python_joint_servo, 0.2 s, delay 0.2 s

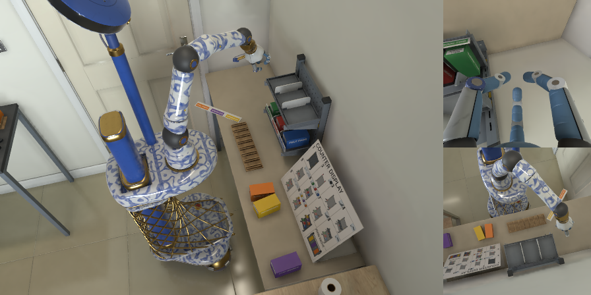R joints -28 16 1 94 -1 41 -19, 554 276 1155, 43 23 -87, 56 70 46, 26, tips 0 -21 147, 18 10 146, -18 11 146. Torso joints 577. Base. Camera 56 -964 2217, 12 60 -79, 95 -29 -8
arm.servo_j([-0.493, 0.278, 0.022, 1.644, -0.019, 0.713, -0.327])
arm.gripper.move(0.026)
arm.move_thumb(0.000, -0.021, 0.147)
arm.move_index(0.018, 0.010, 0.146)
arm.move_middle(-0.018, 0.011, 0.146)
torso.move(0.577)
base.move(0.000, 0.000, 0.000)

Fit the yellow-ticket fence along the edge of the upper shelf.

arm.servo_j([-0.782, 0.226, -0.115, 1.971, -0.203, 0.280, 0.256])
